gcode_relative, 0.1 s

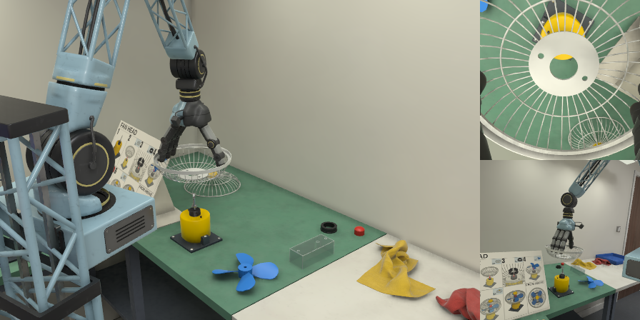R 543 76 281, 1 0 -100, -15 99 0, 152, tips 0 -89 176, 30 94 176, 0 94 176, -30 94 176. Base. Camera -569 -858 807, 77 53 -35, 56 -83 -2

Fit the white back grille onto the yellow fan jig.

G91 G1 X-1.1 Y-0.3 Z-10.7 A0.0 B0.1 C0.4 S152.3
